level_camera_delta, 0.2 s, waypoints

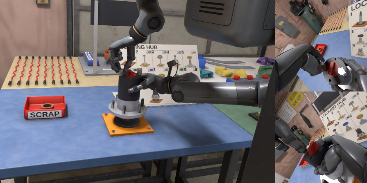R -2 337 931, -95 29 -13, -12 5 99, 77, tips 10 1 123, 28 93 125, 6 95 125, -17 96 121. L -36 271 919, 0 100 1, 91 0 -41, 10, tips 17 -33 123, 25 -60 125, 6 -59 125, -14 -43 56. Base. Camera 505, 3 36 93, 100 -8 0

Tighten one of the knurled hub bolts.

R503504500500500499485t503542495i500475499m499486499r501494500 L501499501500546500490t502477491i499514495m500511495r500500500
